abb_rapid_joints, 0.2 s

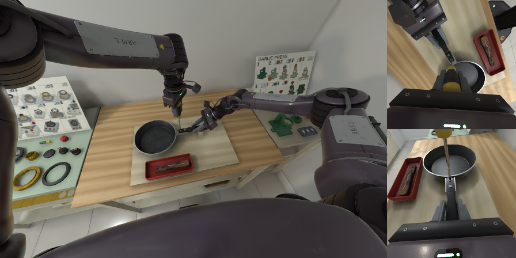R joints 82 46 -110 81 -30 37 -133, 543 -104 71, -1 77 -64, 100 1 0, 28. L joints 123 -6 -131 74 -54 43 -132, 543 -25 212, 0 0 -100, -83 56 0, 29. Torso joints 730. Base. Camera 129 -16 632, 59 -11 -80, -19 -98 0
T_ROB_R: MoveAbsJ [82.4,45.6,-110.1,81.2,-29.5,37.2,-132.8], vmax, fine, tool0;
T_ROB_R: g_MoveTo 28.1;
T_ROB_L: MoveAbsJ [123.3,-5.6,-131.2,74.2,-54.3,43.3,-132.5], vmax, fine, tool0;
T_ROB_L: g_MoveTo 28.6;
Set_torso [730.1];
Set_base [0.0,0.0,0.0];

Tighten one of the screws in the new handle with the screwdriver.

T_ROB_R: MoveAbsJ [82.2,45.6,-110.1,81.2,-29.3,37.1,-132.8], vmax, fine, tool0;
T_ROB_R: g_MoveTo 0.0;
T_ROB_L: MoveAbsJ [123.2,-5.6,-131.3,74.2,-54.3,43.4,-132.7], vmax, fine, tool0;
T_ROB_L: g_MoveTo 0.0;
Set_base [0.0,0.1,0.0];
